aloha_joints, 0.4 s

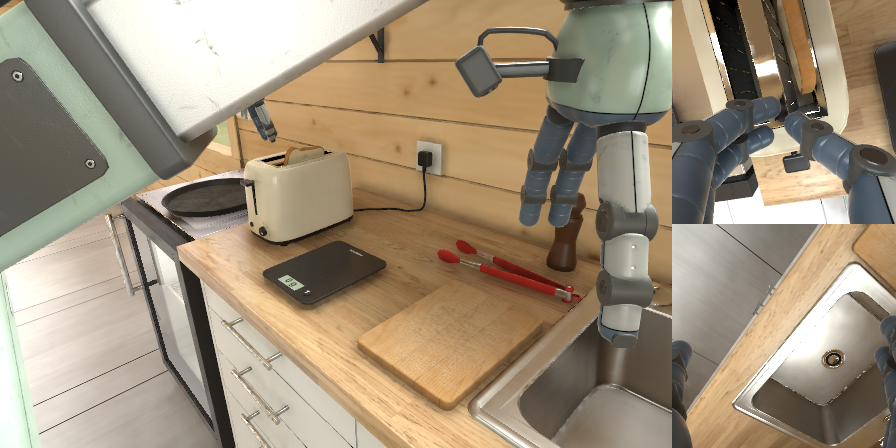R joints 34 115 152 0 -115 -74, 479 -458 314, 0 0 -100, 77 64 0, 126, tips 0 -75 146, 12 74 147, -12 74 147. L joints 12 107 183 0 -87 60, 699 302 264, 34 7 -94, -29 -94 -18, 4, tips 0 9 146, 12 -11 147, -12 -14 146. Torso joints 715. Camera 200 -555 451, 57 72 -40, 77 -64 -6
[0.201, 1.871, 0.183, 0.001, -1.513, 1.043, 0.03, 0.000, 0.009, 0.146, 0.012, -0.011, 0.147, -0.012, -0.014, 0.146, 0.592, 2.011, 0.152, 0.002, -2.013, -1.283, 1.00, 0.000, -0.075, 0.146, 0.012, 0.074, 0.147, -0.012, 0.074, 0.147, 0.715]

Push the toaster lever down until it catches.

[0.212, 1.873, 0.110, -0.041, -1.416, 0.712, 0.00, 0.000, 0.005, 0.146, 0.012, -0.005, 0.146, -0.012, -0.006, 0.147, 0.592, 2.011, 0.152, 0.002, -2.012, -1.283, 1.00, 0.000, -0.075, 0.146, 0.012, 0.074, 0.147, -0.012, 0.074, 0.147, 0.715]
